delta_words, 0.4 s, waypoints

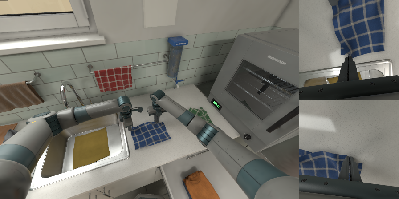R 51 739 503, 0 100 1, 96 0 29, 4. L -136 717 424, 0 100 1, 29 1 -96, 2. Base. Head 3 45. Camera 1669, 0 71 70, 100 0 0

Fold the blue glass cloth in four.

R right 21 up 49 near 33 tipaway 3 cw 2 tipleft 1 close 4 L right 13 up 37 near 22 tipaway 4 cw 2 tipright 1 close 2 B500500500
